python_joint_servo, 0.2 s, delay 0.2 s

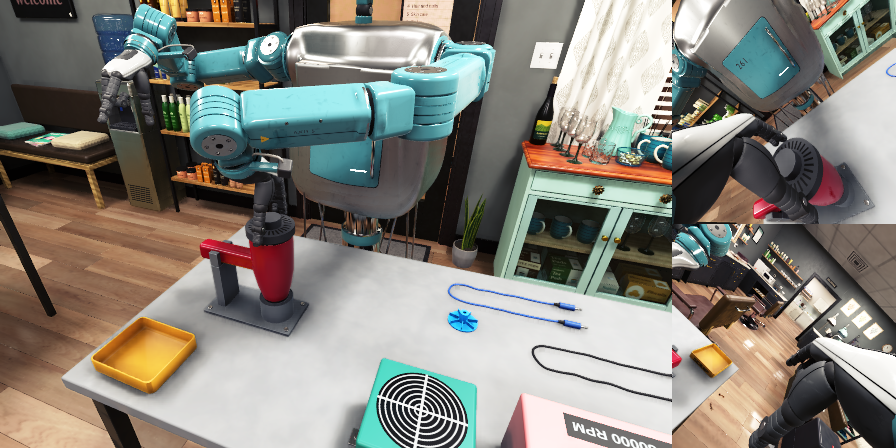R joints 43 76 -17 130 68 -69 32, 457 -310 348, 25 7 -97, 93 25 26, 72, tips 15 -12 123, 16 105 124, 6 44 74. L joints 92 8 -91 56 124 -100 -109, 455 40 215, -1 -1 -100, 94 35 -1, 96, tips 15 10 124, 24 -100 126, 6 -104 125. Torso joints 362. Base. Camera 873 420 518, -75 -44 -48, -51 86 1
right.servo_j([0.746, 1.324, -0.291, 2.265, 1.195, -1.205, 0.555])
right.gripper.move(0.072)
right.move_thumb(0.015, -0.012, 0.123)
right.move_index(0.016, 0.105, 0.124)
right.move_middle(0.006, 0.044, 0.074)
left.servo_j([1.600, 0.139, -1.584, 0.982, 2.156, -1.746, -1.898])
left.gripper.move(0.096)
left.move_thumb(0.015, 0.010, 0.124)
left.move_index(0.024, -0.100, 0.126)
left.move_middle(0.006, -0.104, 0.125)
torso.move(0.362)
base.move(0.000, 0.000, 0.000)

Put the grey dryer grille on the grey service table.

right.servo_j([0.746, 1.323, -0.291, 2.265, 1.196, -1.204, 0.555])
right.gripper.move(0.071)
right.move_index(0.016, 0.106, 0.124)
right.move_middle(0.006, 0.043, 0.074)
left.servo_j([1.671, -0.109, -1.765, 0.796, 2.014, -2.019, -2.639])
left.move_index(0.024, -0.104, 0.124)
left.move_middle(0.006, -0.105, 0.125)
